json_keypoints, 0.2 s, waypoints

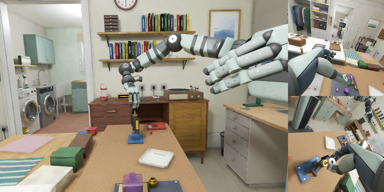R 499 -380 169, 1 1 -100, -21 98 0, 19, tips 12 18 105, 21 49 106, 5 50 105, -8 35 48. L 419 220 330, 29 -83 -48, -95 -30 -4, 81, tips 13 10 103, 18 -89 104, 3 -89 105, -11 -90 102. Base. Camera 593 450 338, -17 -98 -14, -99 17 -2
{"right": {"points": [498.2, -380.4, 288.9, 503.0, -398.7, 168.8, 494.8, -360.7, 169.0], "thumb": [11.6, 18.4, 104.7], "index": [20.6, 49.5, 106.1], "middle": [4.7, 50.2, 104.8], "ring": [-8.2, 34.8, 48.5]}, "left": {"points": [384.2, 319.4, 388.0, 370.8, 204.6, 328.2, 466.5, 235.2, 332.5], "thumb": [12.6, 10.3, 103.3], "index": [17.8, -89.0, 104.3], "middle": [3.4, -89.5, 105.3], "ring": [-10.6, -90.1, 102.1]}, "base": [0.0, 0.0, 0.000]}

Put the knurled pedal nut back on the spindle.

{"right": {"points": [498.4, -380.5, 288.6, 501.5, -391.4, 168.6, 496.5, -368.1, 168.7], "thumb": [14.7, 29.4, 102.7], "index": [18.6, 42.5, 103.1], "middle": [4.6, 47.3, 103.5], "ring": [-8.2, 35.8, 48.5]}, "left": {"points": [384.3, 319.5, 387.9, 370.9, 204.7, 328.1, 466.6, 235.4, 332.4]}}
